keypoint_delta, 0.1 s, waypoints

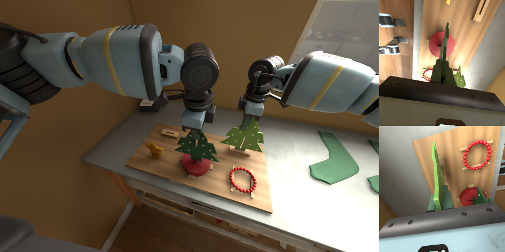R 214 330 368, 0 100 0, -31 0 -95, 6. L 23 287 280, 3 99 12, 30 -12 95, 6. Base. Head 10 42. Camera 1264, 0 67 74, 100 0 0

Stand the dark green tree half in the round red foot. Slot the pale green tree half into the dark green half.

R501500500496500494500500505 L509504528491504472495499482 B500500500 E505501
